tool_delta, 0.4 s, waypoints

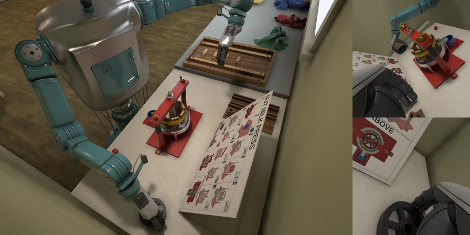R -123 686 145, 0 100 0, 64 0 -77, 84, tips 15 -3 124, 21 96 126, 4 97 125. L 175 484 709, 1 100 0, 46 0 89, 39, tips 15 -20 124, 21 -74 125, 4 -74 125. Base. Camera 1482, -5 78 63, 100 6 0

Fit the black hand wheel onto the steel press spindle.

R551458360500500460486t500517501i500491502m500493500 L500500500500500500499t500500500m500500500 B500500500
